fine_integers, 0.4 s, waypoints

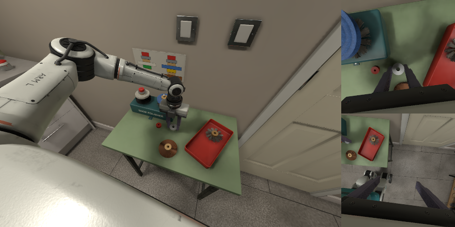R 320 -312 373, 0 0 -100, 0 -100 0, 128. L 492 156 35, 0 0 -100, 7 -100 0, 42. Base. Head 22 48. Camera 143 30 546, 62 25 -74, 38 -93 0
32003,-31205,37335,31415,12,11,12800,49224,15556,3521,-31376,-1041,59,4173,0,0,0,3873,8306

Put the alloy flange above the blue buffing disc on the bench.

31984,-31206,37322,31418,11,8,12800,49266,15522,1278,-31396,-1027,-2,3193,-17,0,1,3868,8304
